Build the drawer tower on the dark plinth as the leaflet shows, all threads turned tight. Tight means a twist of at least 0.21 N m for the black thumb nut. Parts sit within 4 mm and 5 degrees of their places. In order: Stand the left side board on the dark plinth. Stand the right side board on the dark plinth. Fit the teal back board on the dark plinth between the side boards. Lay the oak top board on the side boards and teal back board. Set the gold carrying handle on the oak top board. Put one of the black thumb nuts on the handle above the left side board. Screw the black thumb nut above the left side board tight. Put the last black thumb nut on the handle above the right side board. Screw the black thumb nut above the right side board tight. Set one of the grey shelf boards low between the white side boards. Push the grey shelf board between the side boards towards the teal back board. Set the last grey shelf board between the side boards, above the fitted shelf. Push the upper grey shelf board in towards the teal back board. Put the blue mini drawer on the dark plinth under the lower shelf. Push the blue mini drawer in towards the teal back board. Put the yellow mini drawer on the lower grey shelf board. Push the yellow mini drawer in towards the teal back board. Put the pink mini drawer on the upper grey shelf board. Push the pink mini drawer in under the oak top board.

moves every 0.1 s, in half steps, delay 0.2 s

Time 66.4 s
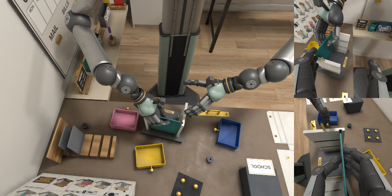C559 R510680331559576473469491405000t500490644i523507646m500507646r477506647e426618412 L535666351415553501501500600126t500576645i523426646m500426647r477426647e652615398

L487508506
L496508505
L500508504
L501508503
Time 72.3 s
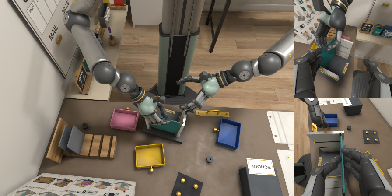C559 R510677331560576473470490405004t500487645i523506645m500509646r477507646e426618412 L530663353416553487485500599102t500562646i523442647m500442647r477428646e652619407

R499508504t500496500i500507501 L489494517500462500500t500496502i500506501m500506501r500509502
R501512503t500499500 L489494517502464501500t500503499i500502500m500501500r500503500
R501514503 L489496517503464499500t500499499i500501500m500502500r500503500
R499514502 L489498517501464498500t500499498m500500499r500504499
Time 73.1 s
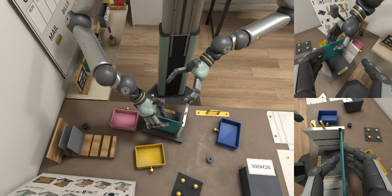C559 R510681331559576474469492405015t500483645i523515647m500515646r477515646e427619412 L525663358435555448436497577094t500558645i523447647m500446647r477440647e641630435

L488524515501464498500t500499500i500499500m500499501r500503500
L488524515501464498500m500498500r500503499
L488524515499464497500r500503500
L489522513499464497500t500491500i500505500m500504500r500503500
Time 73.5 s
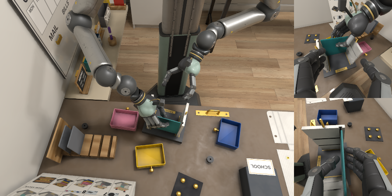C559 R510682331559576474469492405015t500483645i523515647m500515646r477515646e427619412 L523668361452557433417497556092t500556645i523447647m500446647r477444647e622636449

L488522508501468498500t500500499i500499500m500499500r500501500
L488522502501474498500t500502500i500499500m500499500r500501500
L489526485501482498500t500504500
L490530466500490500500
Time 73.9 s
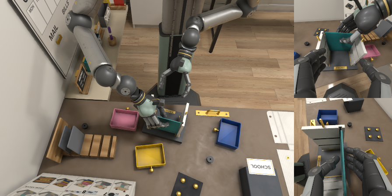C559 R509682331559576474469492405015t500483645i523515647m500515646r477515646e427619412 L520673363471558424406497534088t500553645i523448647m500447647r477446647e604637457

L488530459
L488530459e485510462
L492526465
L494520472
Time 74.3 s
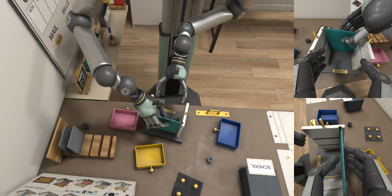C559 R510682331559576474469492405015t500483645i523515647m500515646r477515646e427619412 L517680355476558422404498528092t500556645i523447647m500446647r477446647e598638451

L495510485
hold
hold
hold
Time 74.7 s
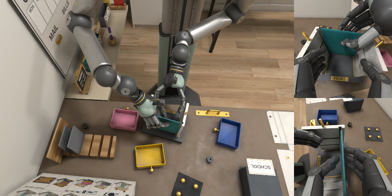C559 R510682331559576474469492405015t500483645i523515647m500515646r477515646e427619412 L516684350476558422404498528092t500556645i523447647m500446647r477446647e597639448

hold
hold
R504498500 L504498501
hold
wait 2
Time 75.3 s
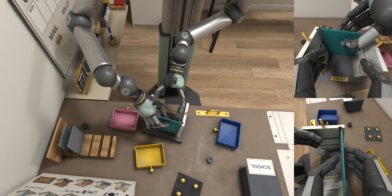C559 R510682331559576474469492405015t500483645i523515647m500515646r477515646e427619412 L516684350476558422404498528092t500556645i523447647m500446647r477446647e597639448

Rt500503500i500497500m500498500r500498500 L499496502499500497500t500503500i500497500m500497500r500497500
Rt500505500i500495500m500496500r500496500 L496492500497502497500t500506500i500493500m500494500r500494500
Rt500505500i500495500m500496500r500496500 L497494501497502497500t500506500
Rt500505500i500495500m500495500r500496500
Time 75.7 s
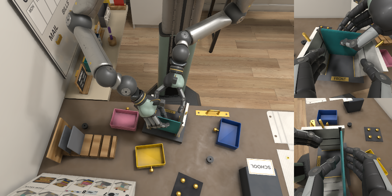C559 R510682331559576474469492405013t500484645i523514647m500514646r477514646e427619411 L516683350476558422404499528094t500557645i523445647m500444647r477445647e597639448

R501498503t500505500i500495500m500495500r500496500 L501498503t500504499
Rt500500499i500495500m500495500r500496500 Lt500504499
Rt500499500i500499500m500495500r500495500 Lt500505499
Ri500500499m500499500r500495500
